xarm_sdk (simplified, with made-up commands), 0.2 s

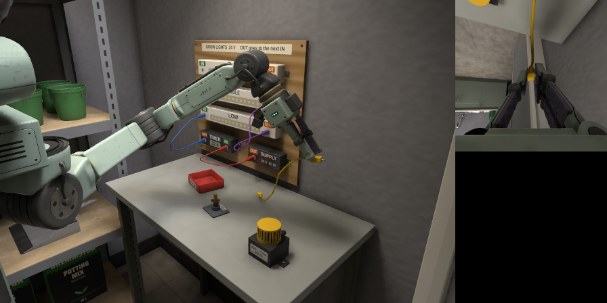R 725 -298 1055, 19 -57 -80, 97 24 6, 13. Base. Camera 80 -639 1323, 68 64 -35, 68 -73 -2
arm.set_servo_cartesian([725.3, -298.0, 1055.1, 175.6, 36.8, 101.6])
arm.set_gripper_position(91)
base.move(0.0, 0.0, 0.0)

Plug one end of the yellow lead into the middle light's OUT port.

arm.set_servo_cartesian([692.2, -276.3, 1096.1, 176.4, 37.8, 107.0])
arm.set_gripper_position(0)
